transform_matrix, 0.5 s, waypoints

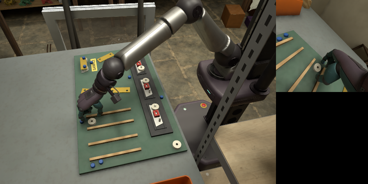R 723 163 48, 0 0 -100, 99 17 0, 26, tips 15 19 124, 15 75 125, 6 43 75, -10 40 66, -21 39 59. Base. Camera 655 669 737, -15 -65 -75, -97 23 1
matrix: -0.172 0.985 0.002 0.723 0.985 0.172 0.003 0.163 0.003 0.003 -1.000 0.048; gripper: 0.026; thumb: 0.015 0.019 0.124; index: 0.015 0.075 0.125; middle: 0.006 0.043 0.075; ring: -0.010 0.040 0.066; little: -0.021 0.039 0.059
base: 0.000 0.000 0.000

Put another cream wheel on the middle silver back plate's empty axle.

matrix: -0.180 0.984 0.003 0.727 0.984 0.180 0.003 0.168 0.002 0.003 -1.000 0.037; gripper: 0.021; thumb: 0.015 0.024 0.124; index: 0.015 0.071 0.125; middle: 0.006 0.043 0.074; ring: -0.010 0.040 0.065; little: -0.021 0.039 0.060
